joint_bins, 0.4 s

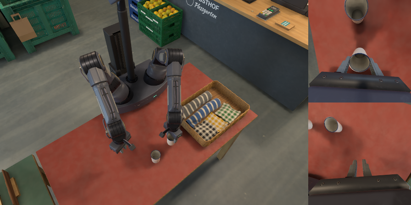R joints -9 21 -28 98 -11 57 -31, 443 -346 192, 1 0 -100, 34 -94 0, 16. L joints -36 61 -11 75 -9 55 -52, 508 -57 98, 0 0 -100, -100 -3 0, 56. Torso joints 534. Base. Camera 907 -464 1216, -48 34 -80, 59 81 -1

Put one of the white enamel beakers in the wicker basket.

128 128 128 128 128 128 128 37 124 107 122 136 131 141 122 123 128 128 128 128
